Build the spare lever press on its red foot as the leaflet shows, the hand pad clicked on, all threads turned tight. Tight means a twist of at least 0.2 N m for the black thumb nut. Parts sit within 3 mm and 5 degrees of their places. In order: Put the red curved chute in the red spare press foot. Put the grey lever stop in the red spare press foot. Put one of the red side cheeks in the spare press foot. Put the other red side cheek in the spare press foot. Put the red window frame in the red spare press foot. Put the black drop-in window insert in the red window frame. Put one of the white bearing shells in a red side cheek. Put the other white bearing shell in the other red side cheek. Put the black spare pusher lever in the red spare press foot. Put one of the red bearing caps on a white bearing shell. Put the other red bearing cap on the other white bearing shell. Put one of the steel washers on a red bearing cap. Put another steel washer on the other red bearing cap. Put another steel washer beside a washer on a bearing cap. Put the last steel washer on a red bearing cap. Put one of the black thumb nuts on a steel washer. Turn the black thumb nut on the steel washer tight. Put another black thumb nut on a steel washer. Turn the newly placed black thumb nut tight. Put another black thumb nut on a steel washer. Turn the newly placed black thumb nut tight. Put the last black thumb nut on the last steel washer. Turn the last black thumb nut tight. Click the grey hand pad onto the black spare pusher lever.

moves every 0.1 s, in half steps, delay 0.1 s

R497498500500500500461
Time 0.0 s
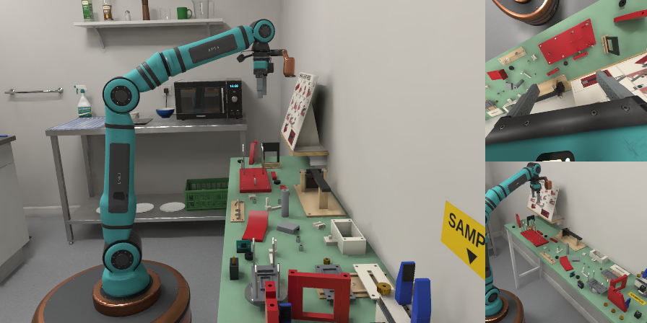C515 R518537615500600500518500598110

R497496500
R498494497
R497488492500498500500
R496484485500496500500
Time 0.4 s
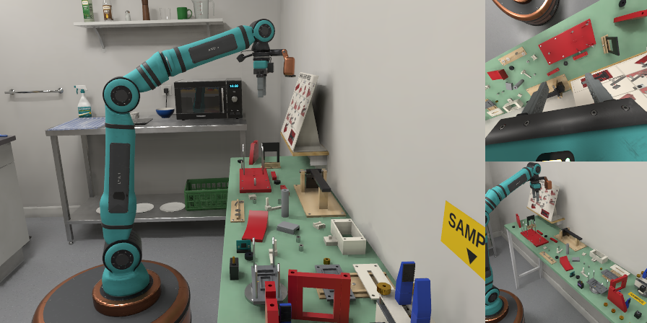C515 R518536615500600500517500598071

R495488466500486500500
R492496443500476500500
R489516413500464500500
R487538387500454500500
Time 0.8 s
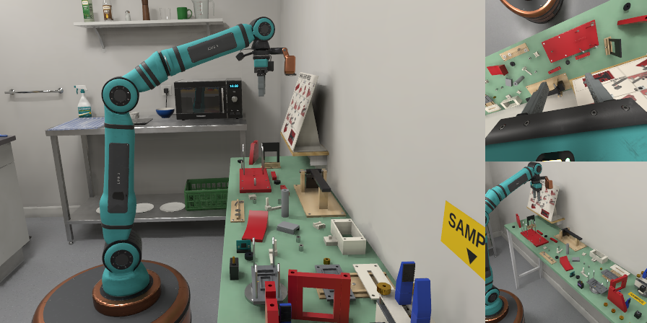C515 R518536608499600500507500600071

R485562368500446500500
R484576357500440500500
R483586352499438498500
R482590351499438498500
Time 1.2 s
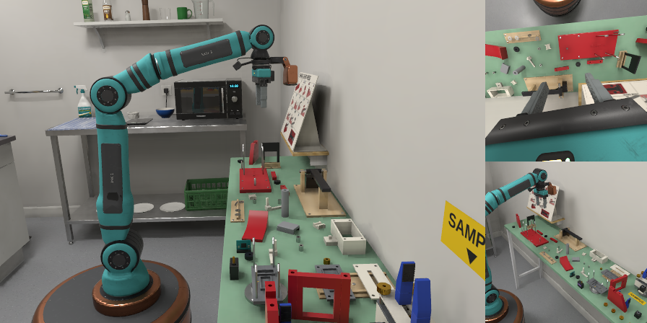C515 R516545589499600500481499598071

R483592349499438498500
R482592348499438498500
R482594348499436498500
R483594349499436498500
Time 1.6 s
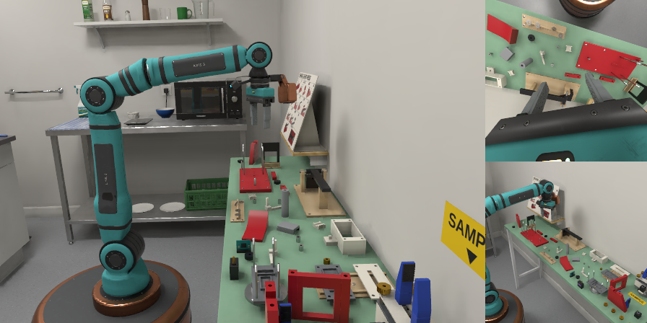C515 R514560566500600501449499586071

R483594349497436500500
R483594349497438500500
R484594351498438501500
R483596352498438501500
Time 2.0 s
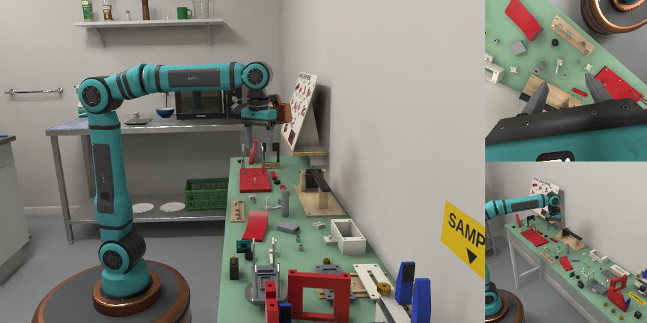C515 R512575543500600501423500564071

R485598358498440501500
R485602368497444500500
R487602387499454498500
R489598413499464498500
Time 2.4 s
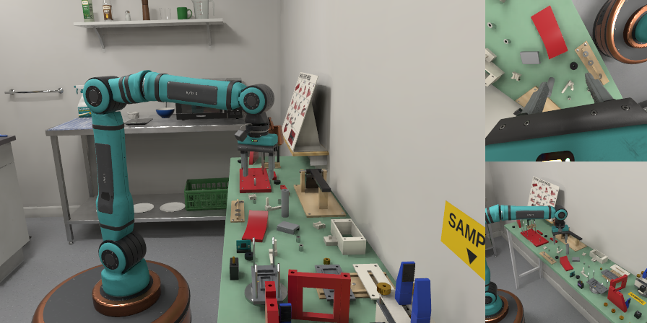C515 R509592519500600501406500533071

R492586440497476500500
R496570465498486501500
R498548484498492501500
R498528494
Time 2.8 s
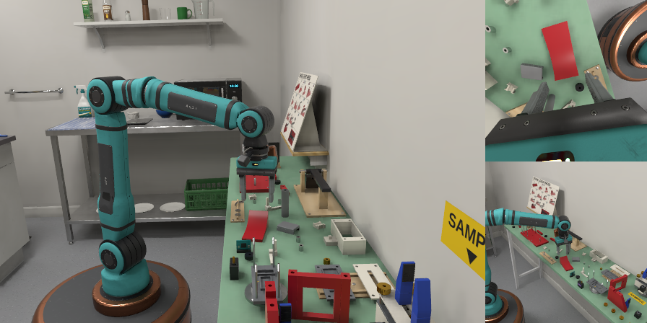C515 R509604511500600500403500523071

R499514498
hold
hold
hold
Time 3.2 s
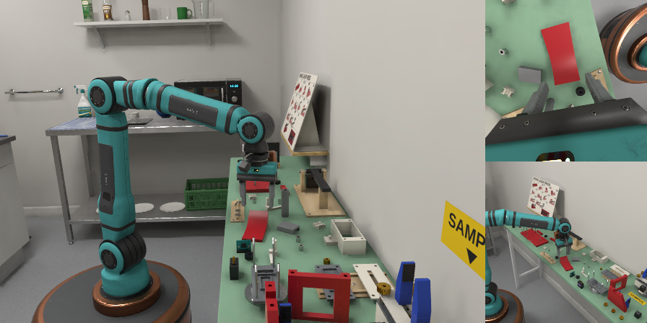C515 R509607510499600500402499522071

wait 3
R497496502
hold
hold
R497496502
hold
hold
R498510501
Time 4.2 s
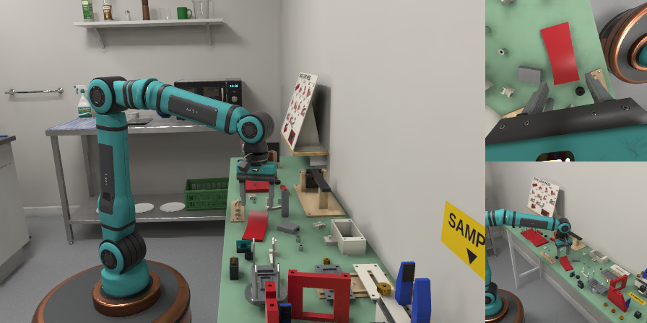C515 R508607511499600500402499522071

R500524503499500498500
R500548503
R500562503
R500560503
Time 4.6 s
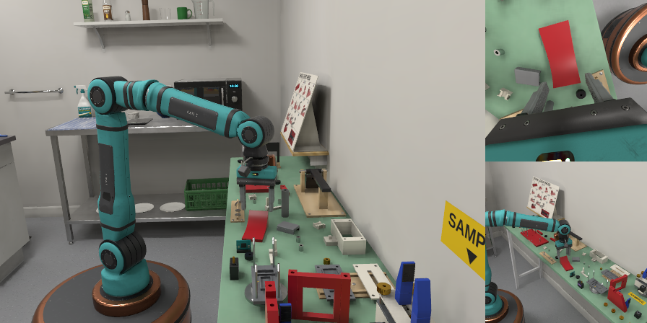C515 R508613511500600500402500522071

R500550503
hold
R498514501
hold
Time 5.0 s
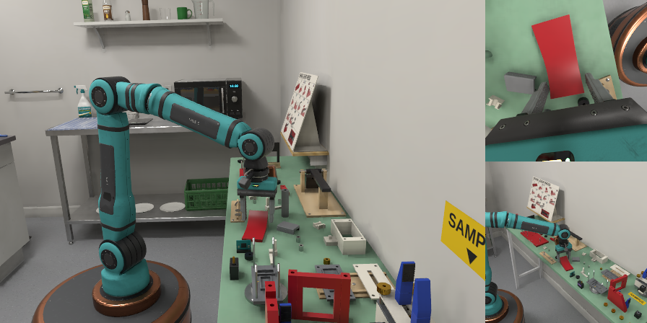C515 R509619511500600500402500522071

hold
R498498501
hold
R498498501500500500460
R498498501500500500460
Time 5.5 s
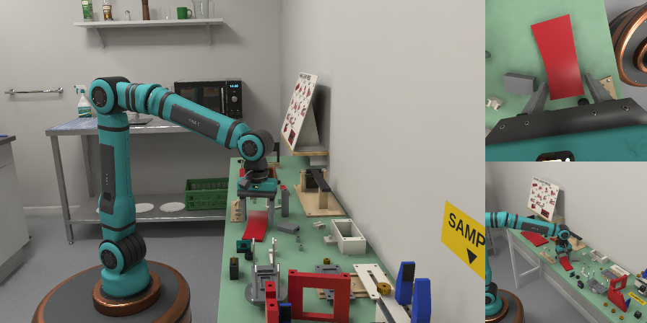C515 R509619511500600500402500522070

R498498501500500500460
R498498501500500500490
R498498501500500500490
R498498501500500500490
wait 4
R498496501
R498490501
R498478501
R498462501
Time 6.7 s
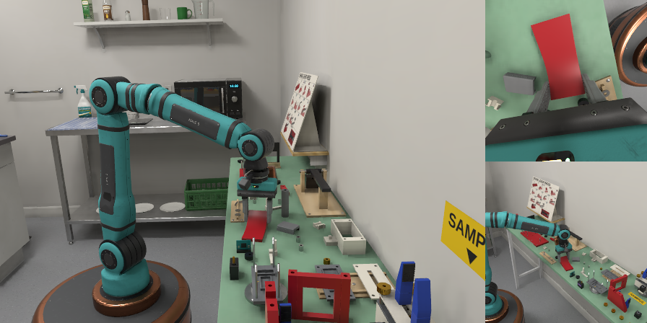C515 R509619511500600500402500522058

R498436501
R498410501
R498380501
R498356501
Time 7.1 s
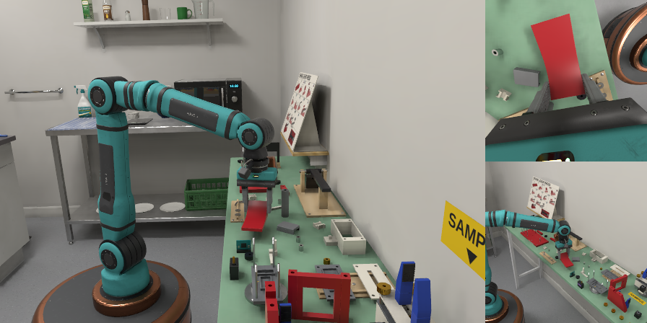C515 R509609511500600500402500522058

R498340504
R498330507500504500500
R498334514500510500500
R498344527500520500500
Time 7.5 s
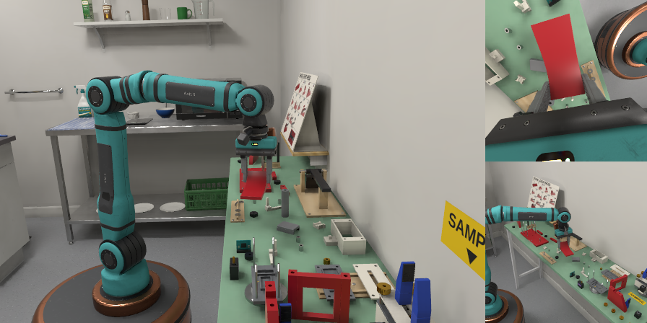C515 R509585511500600500403500523058

R498374554500540500500
R499404581500558500500
R498440607500576500500
R498464620500588500500
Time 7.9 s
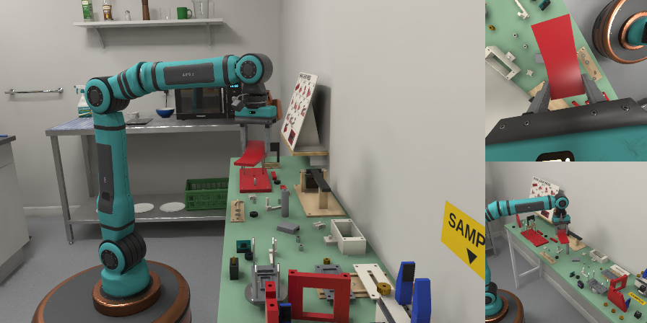C515 R509566520500600500410500544058

R499482627500594500500
R498492630502598499500
R498496632502598499500
R498498632502600499500
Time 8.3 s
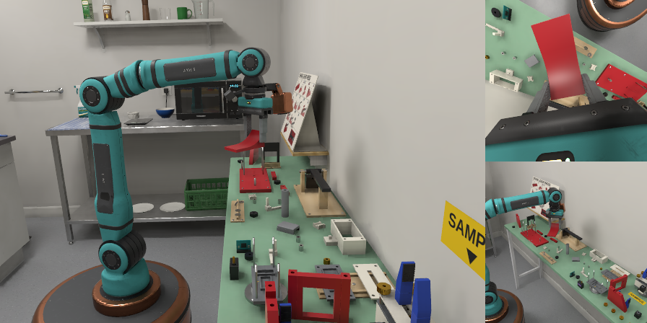C515 R509563539500600499443500582058

R496498634502600499500
R498498632502600499500
R498498632500598500500
R498498632500598500500
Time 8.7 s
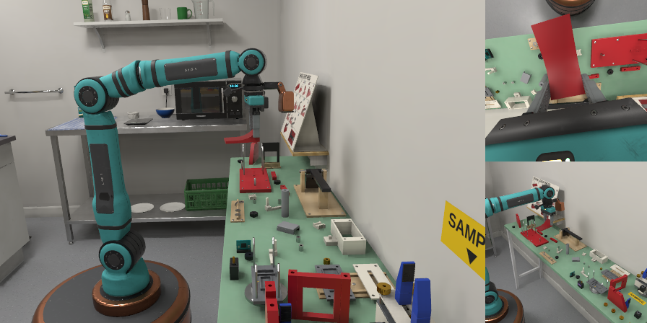C515 R509563560500600500493500600058

R498498632500598500500
R498498632502600499500
R498498632502600499500
R498498632502600499500
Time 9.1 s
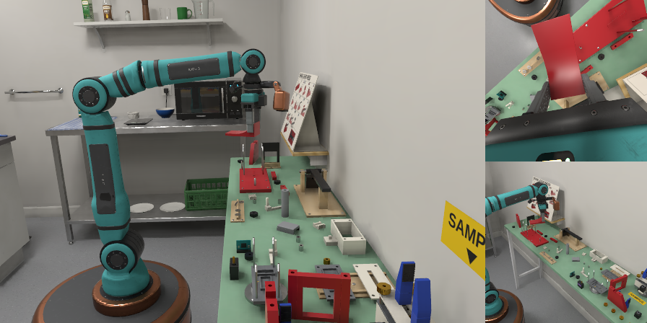C515 R509563580500600499545501589058

R498498632502600499500
R498500632502598499500
R498506630503598500500
R499516624503594500500
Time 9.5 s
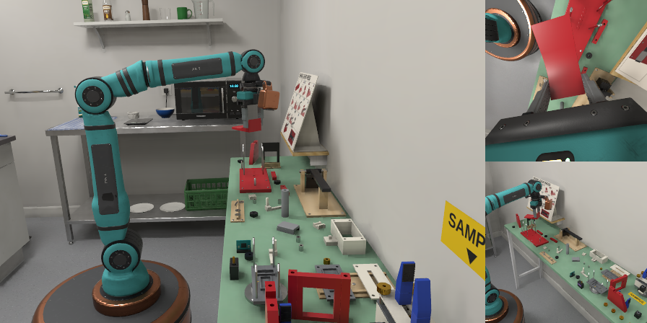C515 R509563603500600499588500547058

R498542610503584500500
R499572594501570502500
R498608567501550502500
R499636541501532502500
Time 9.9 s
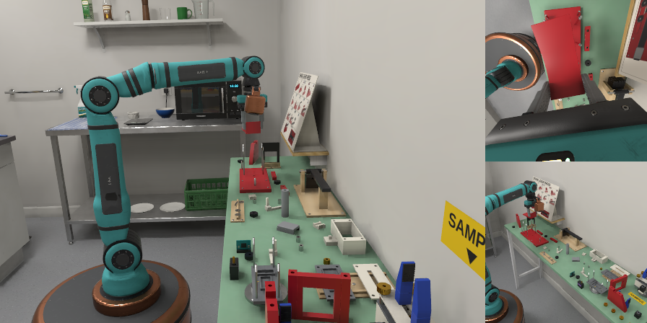C515 R509570618500600499599500511058

R497652520
R498656507502508499500
R497644502
R497626500
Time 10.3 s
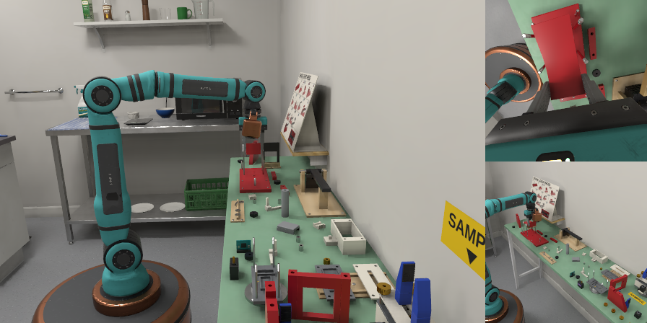C515 R509597622499600500600501501058

R497598500
R498570497
R498542497
R498522497
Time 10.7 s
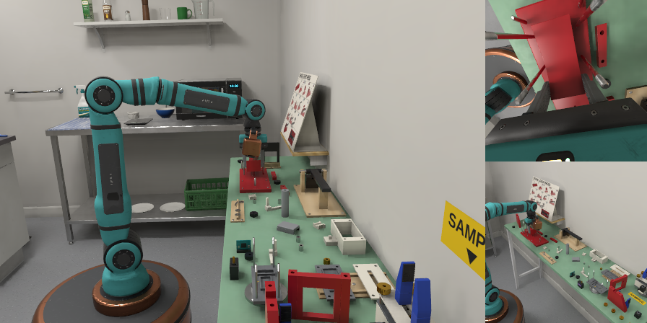C515 R509610622500600500600500500058

R497508500
R497502500
hold
hold
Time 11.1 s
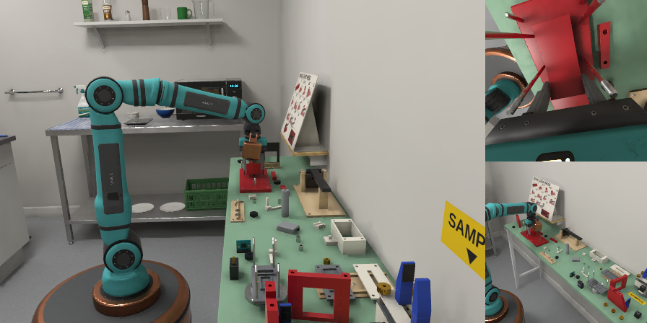C515 R509612622500600500600500500058

hold
hold
hold
R498496497
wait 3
R499498498
hold
hold
R500502500
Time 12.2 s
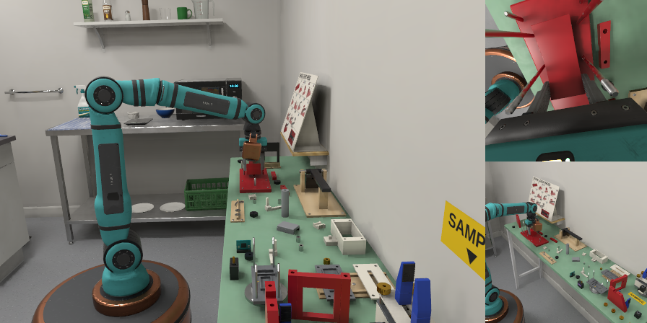C515 R509612622500600500600500500058

R500506503
R500510503
R500512503
R498512501
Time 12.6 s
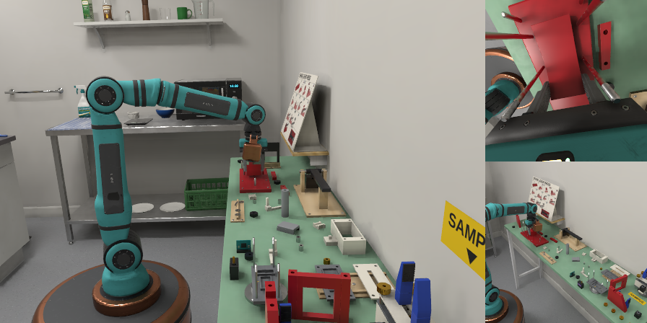C515 R509614622500600500600500500058

R497510500
hold
hold
R499498498
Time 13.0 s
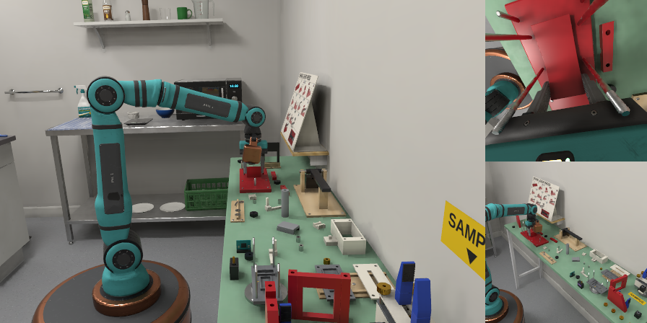C515 R509615622500600500600500500058

R499498498
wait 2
R499498498500500500510
R499498498500500500507
hold
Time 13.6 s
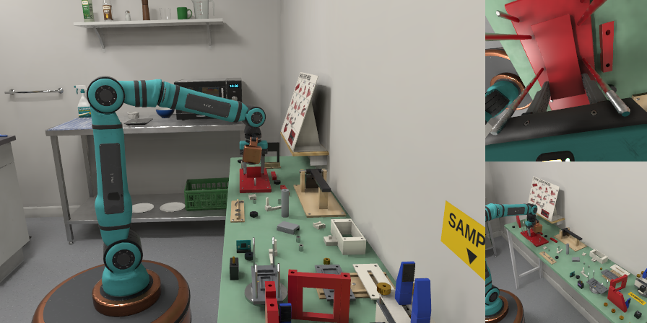C515 R509615622499600500600501500067

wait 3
R497496500
R497490500
R497478500
R498464497
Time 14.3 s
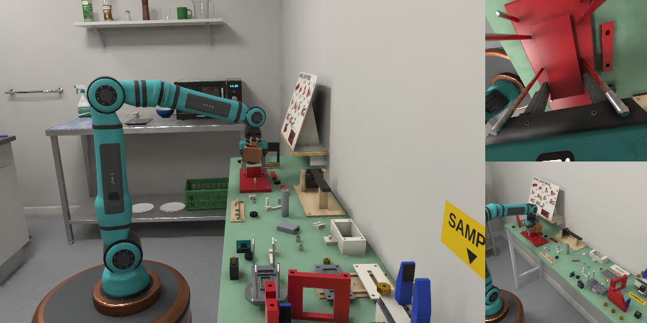C515 R509615622499600500600501500065

R498440491
R503420480
R507404457
R514400429
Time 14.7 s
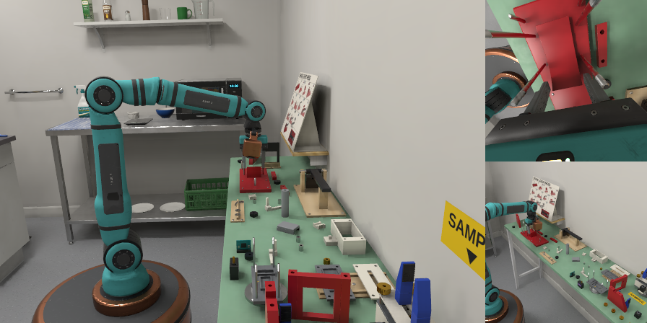C515 R509606621500600500600500500065

R521410396
R528426368
R532448347
R536464337
